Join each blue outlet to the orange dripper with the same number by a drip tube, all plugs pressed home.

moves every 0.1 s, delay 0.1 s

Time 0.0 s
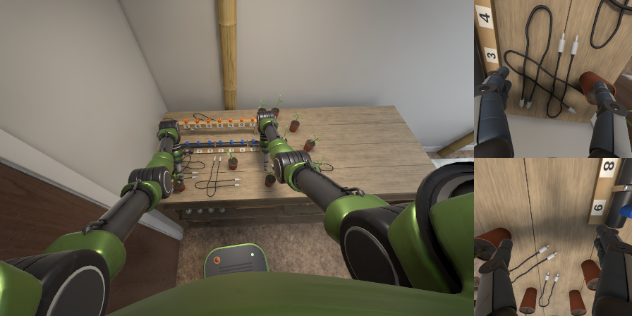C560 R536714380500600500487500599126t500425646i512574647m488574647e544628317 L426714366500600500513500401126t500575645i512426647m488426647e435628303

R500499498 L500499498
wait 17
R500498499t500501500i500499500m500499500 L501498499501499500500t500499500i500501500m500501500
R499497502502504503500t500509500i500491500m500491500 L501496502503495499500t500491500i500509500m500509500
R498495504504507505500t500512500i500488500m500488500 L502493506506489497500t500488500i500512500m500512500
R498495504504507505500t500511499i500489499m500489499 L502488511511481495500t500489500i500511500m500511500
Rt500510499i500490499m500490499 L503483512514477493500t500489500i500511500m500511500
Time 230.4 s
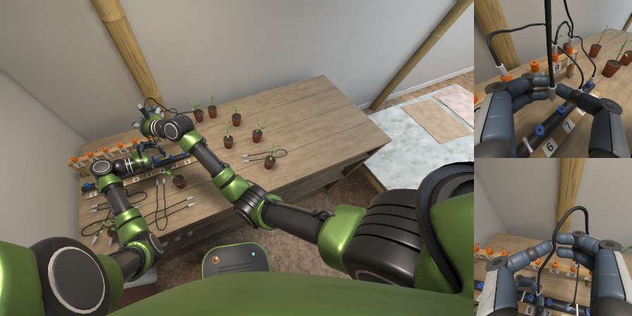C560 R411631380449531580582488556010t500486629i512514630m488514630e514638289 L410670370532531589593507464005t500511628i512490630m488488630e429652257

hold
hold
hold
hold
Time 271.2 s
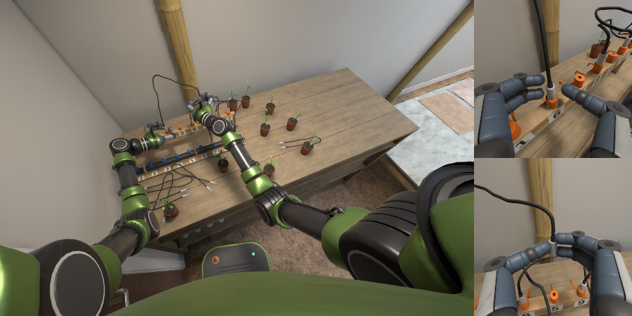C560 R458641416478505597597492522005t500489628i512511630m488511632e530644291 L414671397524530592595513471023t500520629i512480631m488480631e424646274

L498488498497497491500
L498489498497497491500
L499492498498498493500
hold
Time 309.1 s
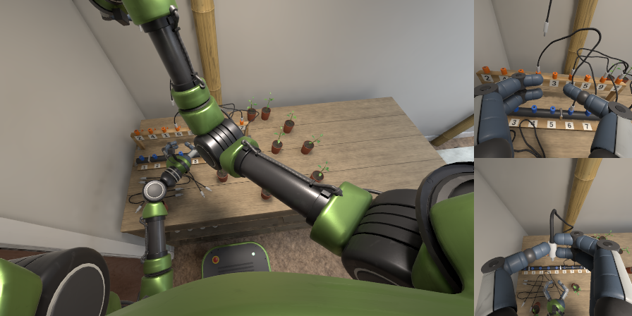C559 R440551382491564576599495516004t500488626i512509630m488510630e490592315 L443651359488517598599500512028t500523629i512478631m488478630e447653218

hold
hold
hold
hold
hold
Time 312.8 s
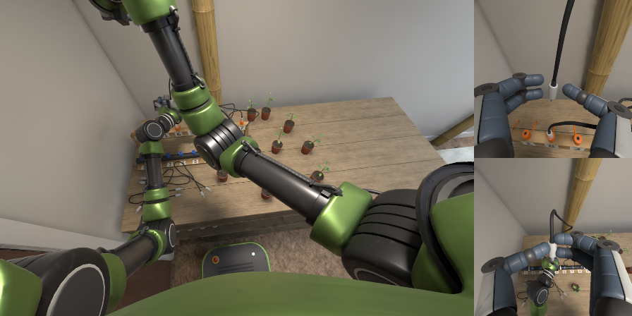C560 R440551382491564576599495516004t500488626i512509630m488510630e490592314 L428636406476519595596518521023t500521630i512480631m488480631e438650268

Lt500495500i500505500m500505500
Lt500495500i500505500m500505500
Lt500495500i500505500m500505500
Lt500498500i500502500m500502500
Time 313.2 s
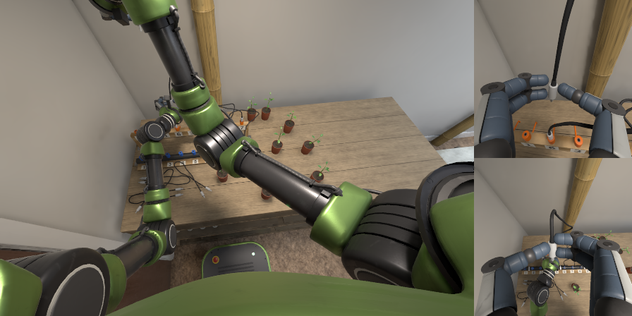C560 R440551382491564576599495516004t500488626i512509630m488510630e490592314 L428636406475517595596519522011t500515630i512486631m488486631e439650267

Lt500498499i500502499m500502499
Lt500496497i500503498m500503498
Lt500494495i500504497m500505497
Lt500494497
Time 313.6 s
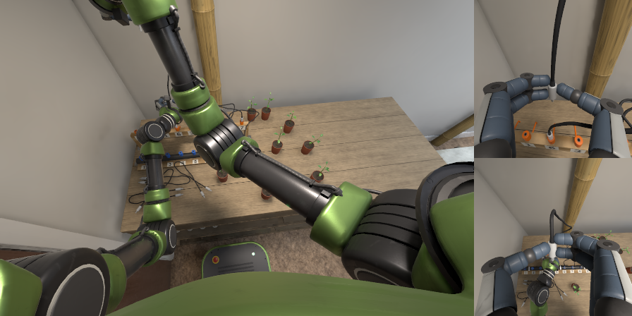C560 R440551382491564576599495516004t500488626i512509630m488510630e490592314 L428636406475517595596519522008t500513629i512488630m488488630e439650267

Lt500494497i500504498
hold
R505502501501500500500t500508496i500492496m500492496 L503499499499500500500t500492495i500506497m500507497
R513509505503501500500 L507499499499501500500t500490494i500508496m500508496
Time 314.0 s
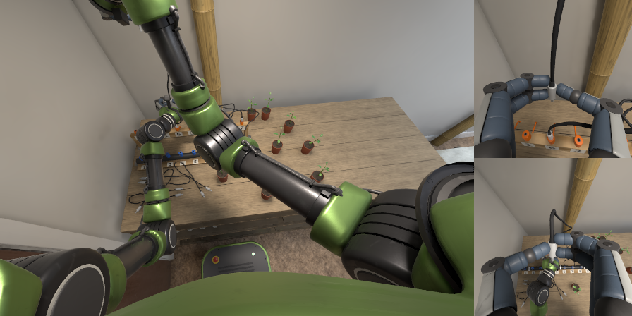C560 R440551382491564576599495516004t500488626i512509630m488510630e490592314 L428636406475517595596519522006t500512628i512489629m488488630e439650267

R525519512507502500500 L513500499498502499500m500509496
R538529519510503500500t500508496 L520501498498503498500
R549537524511503501500t500507497 L525501498498504496500
R556542526511503502500t500505498i500494497m500494497 L528502497498505495500
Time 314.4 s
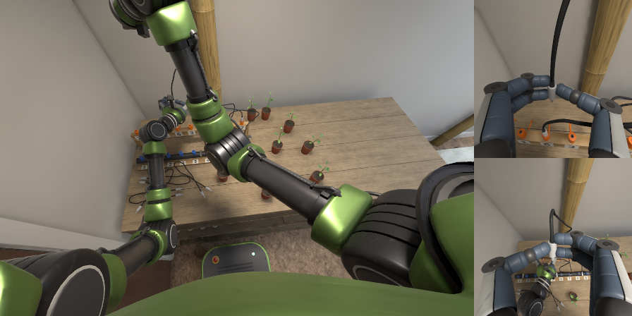C560 R449559387493557582599494513004t500488626i512509630m488510630e495600315 L433637406478520595597517519005t500511628i512489629m488488630e440650268

R559544527509501505500 L529502495499507493500
R560545527507500508500 L528502494501508491500
R560545527505499511500 L527501493502509489500
R560545526503499513500 L526501493504509488500
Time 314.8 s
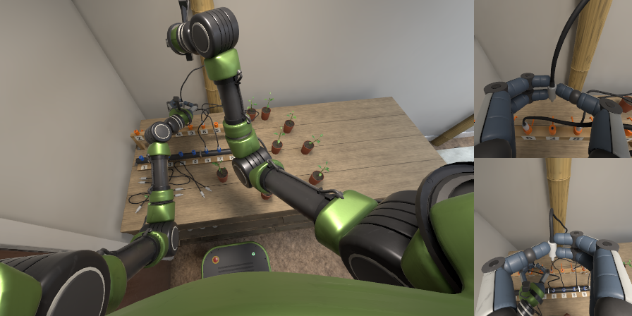C560 R469574397490548587599499512004t500488627i512509631m488510630e512620313 L443638404488522597599508511005t500511628i512489629m488488630e440650266

R559546526503499516500 L525501493504508487500
R558546527504500517500 L525503495504507488500
R555549529507502515500 L527506498503505491500
R550551531512506510500 L530509502501502496500
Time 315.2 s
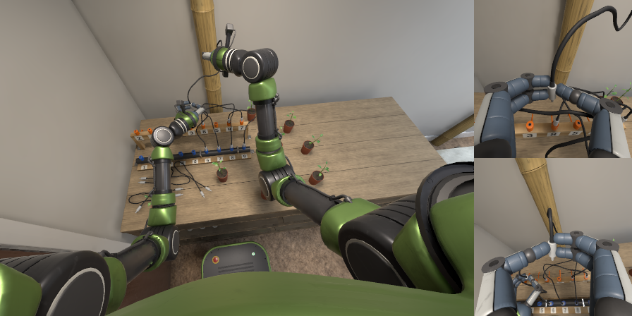C560 R489591407481541589598518513004t500488627i512509631m488510630e533634307 L452639403500519598600493501005t500511628i512489629m488488630e441651264

R543554530516509502500 L534513506499499502500
R534555526519512494500t500506497 L536515508498496507500
R525552520519513487500t500507497i500493496m500492496 L535516509498495509500
R516545513518512484500t500508496i500492495m500491495 L532517507499495510500
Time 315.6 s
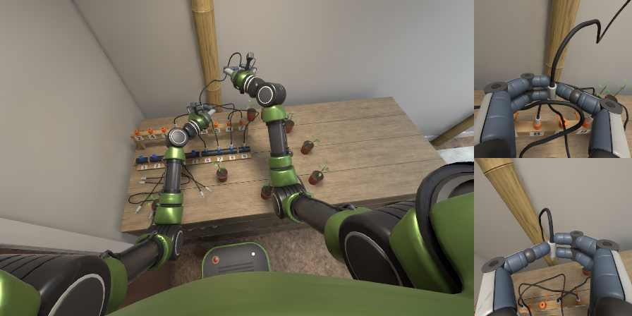C560 R504610418490523597598517506004t500488627i512509631m488510630e543644295 L463644405498520598600496503005t500511628i512489629m488488630e443651265

R508536506515509483500t500509495i500491495 L527518505500496509500
R503527502512506485500 L521520503501497508500
R500518499508504488500 L515525502501498506500
R499509499505503493500 L508532500
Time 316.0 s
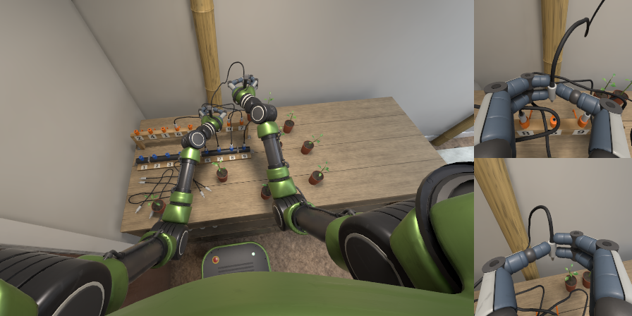C560 R507622421503506600600498497004t500488627i512509630m488510630e544648286 L472651407491519598599507508005t500511628i512489629m488488630e447651266

L503535499
R500501499 L500532498
L500523498
L500513498
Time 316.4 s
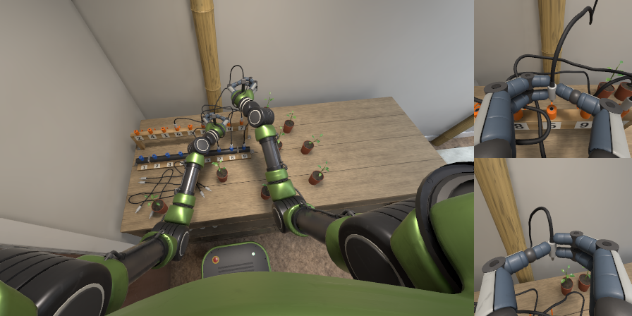C560 R507624421506503600600493495004t500488627i512509630m488510630e543648285 L474663408490519598599509509005t500511628i512489629m488488630e448651266

hold
L500500499
hold
hold
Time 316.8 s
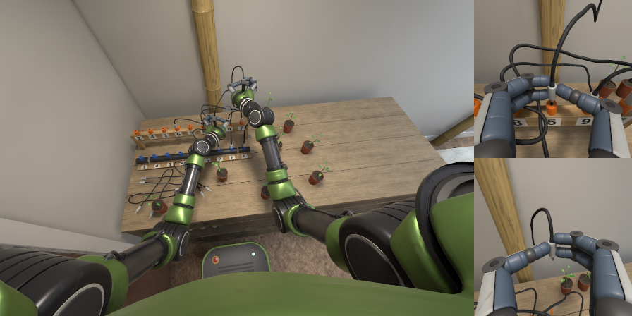C560 R507624421506504600600493495004t500488627i512509630m488510630e543649285 L474665408490519598599509508005t500511628i512489629m488488630e448651266

hold
hold
R499498499
hold
L499499499
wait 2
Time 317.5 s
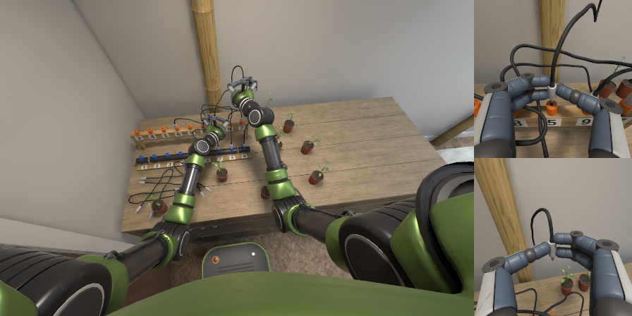C560 R507623421506504600600493495004t500488627i512509630m488510630e543648285 L474665408490519598599509508005t500511628i512489629m488488630e448651266

hold
L500501499502500499500
L500503499503500499500
L499505498
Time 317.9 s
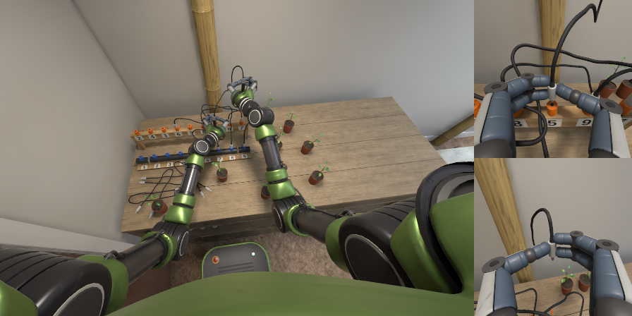C560 R507623421506504600600493495004t500488627i512509630m488510630e543648285 L473665408490518598599508509005t500511628i512489629m488488630e448651266

L499506498
L500506498
L500505499
L501503499
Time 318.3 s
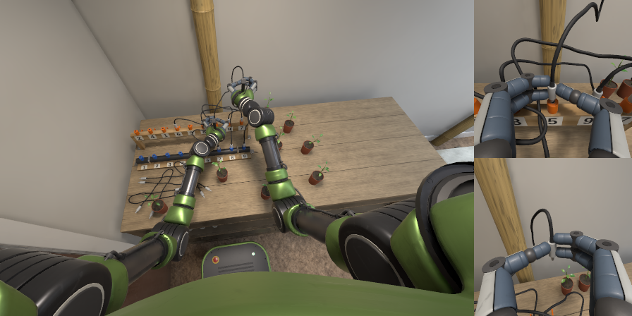C560 R507623421506504600600493495004t500488627i512509630m488510630e543648285 L473667408490517598599508509005t500511628i512489629m488488630e447651266

hold
L500501499
hold
hold
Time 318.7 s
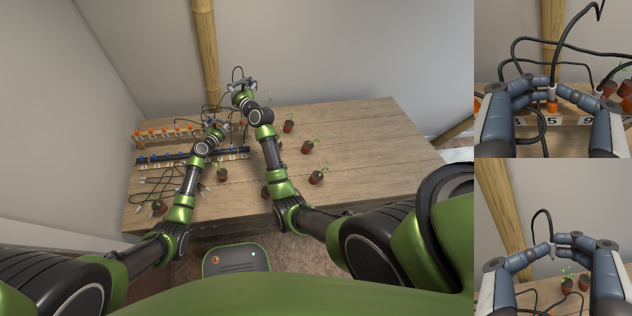C560 R507623421506504600600493495004t500488627i512509630m488510630e543648285 L473668408490517598599507509005t500511628i512489629m488488630e448651266

L500504499t500489493i500509496m500510495
L501507498499499500500
L501511498t500488492i500510495
L501515498
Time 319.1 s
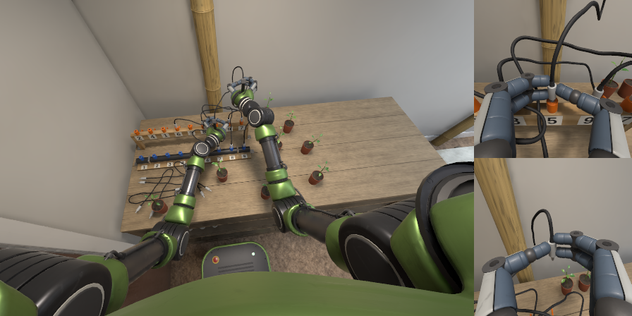C559 R507623421506503600600493495004t500488627i512509630m488510630e543648286 L473668408490517598599508509005t500511627i512489629m488488630e448651267

L501516500498500500500
L501516500
L501516498
L501516496
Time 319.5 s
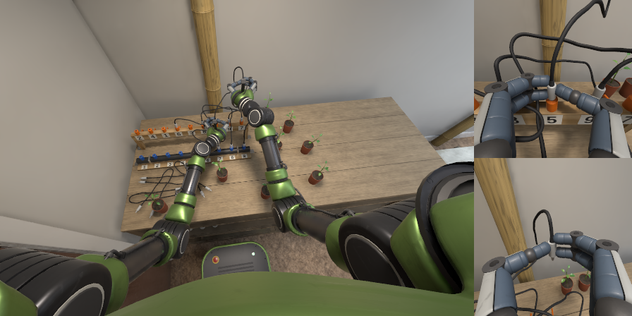C559 R507623422506503600600493495004t500488627i512509630m488510630e543648287 L473670410489517598599508510005t500510627i512489630m488488630e448650269

hold
L501515497
hold
hold
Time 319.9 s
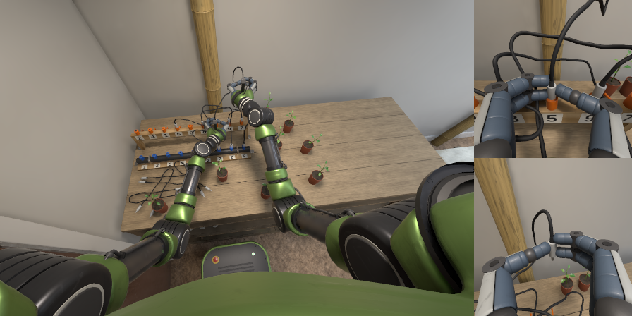C559 R507623422506503600600493495004t500488627i512509630m488510630e543648287 L473670409489517598599508510005t500510626i512489630m488488630e448650269

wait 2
L500508497
L500503497500501499500
L499499497
L499496497501500499500
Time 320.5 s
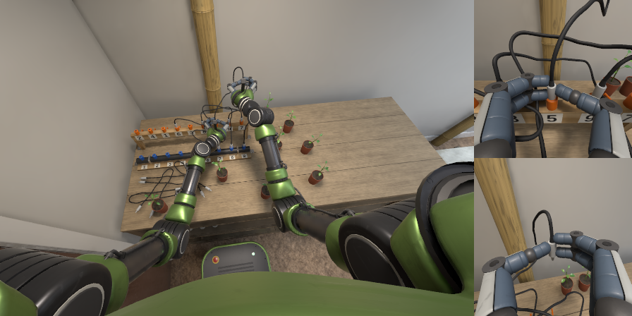C559 R507623422506503600600493495004t500488627i512509630m488510630e543648287 L473670409489518598599508509005t500510627i512489630m488488630e448650268

hold
L500496497
hold
hold
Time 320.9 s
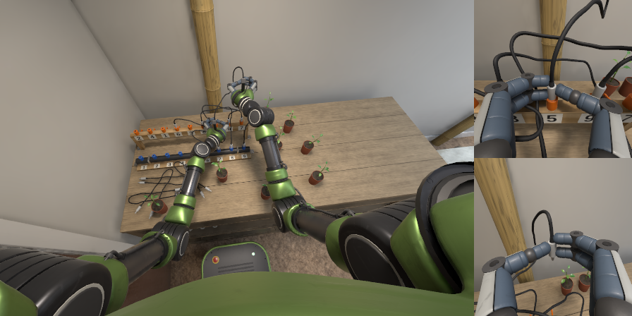C560 R507623421506504600600493495004t500488627i512509630m488510630e543648285 L473670407489518598599507509005t500510627i512489630m488488630e448651266

R499499498 L499496498501500500500
hold
hold
Lt500489493
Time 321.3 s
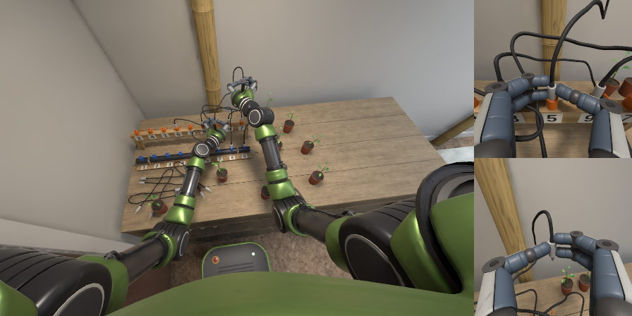C560 R507623421506504600600493495004t500488627i512509630m488510630e543648285 L473670407490517598599507509005t500510627i512489630m488488630e448651265

Lt500494496i500505496m500506496
Lt500504500i500496499m500497499
Lt500511502i500490500m500491500
Lt500512503i500489501m500490501
Lm500491501
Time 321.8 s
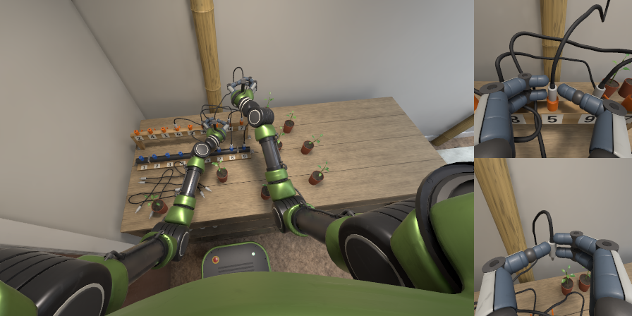C560 R507623421506503600600493495004t500488627i512509630m488510630e543648285 L473669407489517598599507509017t500517628i512484630m488483630e448651266

Lt500504501i500497501m500494501
Lt500501500m500496501
hold
Lt500499500
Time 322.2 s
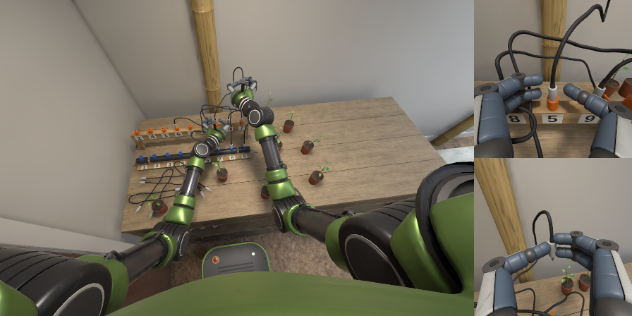C560 R507624421506504600600493495004t500488627i512509630m488510630e543648285 L473669408489517598599507509029t500523630i512478631m488477631e448651266

R500499498 L501498497
L501493489
L502487479m500500501
L504479466m500501500
L505473456
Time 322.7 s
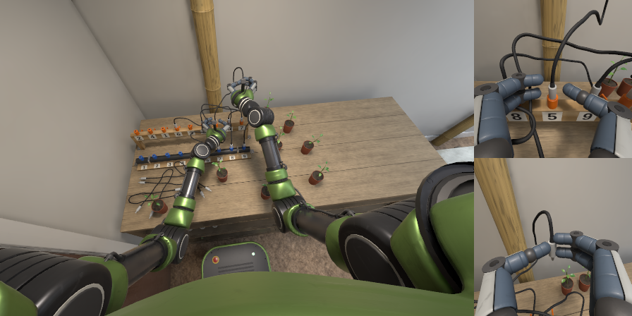C560 R507624421506504600600493495004t500488627i512509630m488510630e543648285 L473667405489517598599507509028t500522630i512479631m488476631e447652263

L506470452
L505469453m500501500
L504470462
L503471471
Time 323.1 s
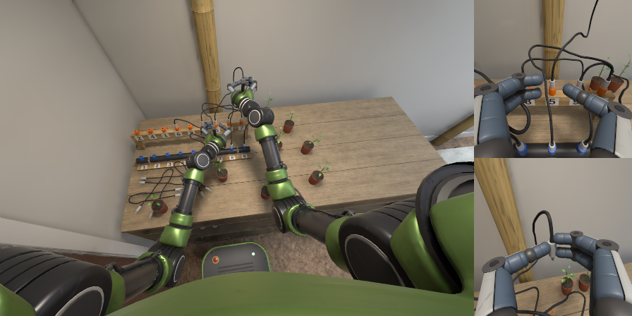C560 R507623421506503600600493495004t500488627i512509630m488510630e543648285 L475658389490517598599507509028t500522630i512479631m488477631e445654249

L502476480m500501500
L501482486
L501489492
hold
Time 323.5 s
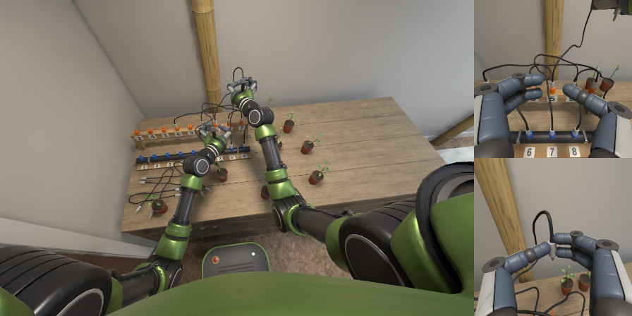C560 R507624421506504600600493495004t500488627i512509630m488510630e543648285 L476649381490517598599507509027t500522630i512479631m488478631e444655242

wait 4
L500500499
hold
L501500499
hold
hold
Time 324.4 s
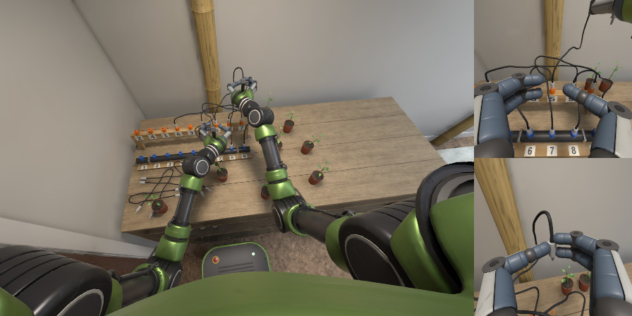C560 R507624421506504600600493495004t500488627i512509630m488510630e543648285 L476648380490517598599507509027t500522630i512479631m488478631e444655242

hold
R501499499
R502499499 L502499499 B500500501
R505499499 L504499500500501500500 B500501502
R509499499 L507499500 B500502504
R513499499500501500500 L510499501500502500500 B500504506
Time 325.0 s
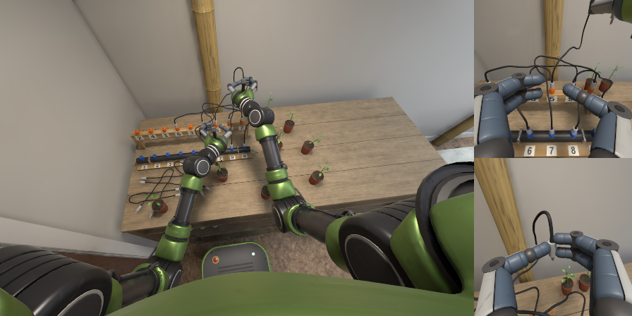C560 R508624421506504600600494495004t500488627i512509630m488510630e543648285 L477648380490517598599507509027t500522630i512479631m488478631e444655242

R516499499500502500500 L513500501 B500505508
R519499499500503500500 L516499502500502500500 B499505509
R522499499 L520499502500503500500 B499505511
R527499498500503500500 L524499502500503500500 B500507512
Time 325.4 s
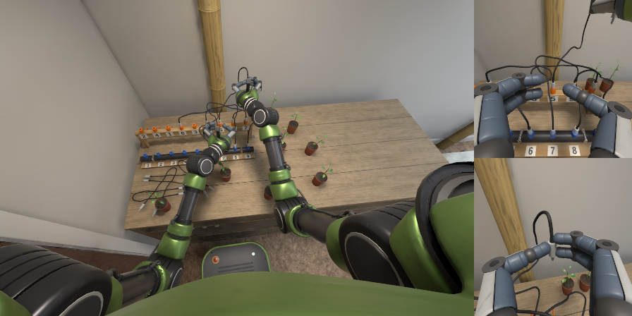C560 R513624421507504600600493493004t500488627i512509630m488510630e545649284 L481648381492517598599507507027t500522630i512479631m488478631e445655244

R531499498500503500500 L527499501500503500500 B500508514
R534499499500504500500 L528500502500504500500 B499508515
R536499498501504500500 L530499502500504500500 B499509517
R539498496501505500500 L533499502500505500500 B499510518
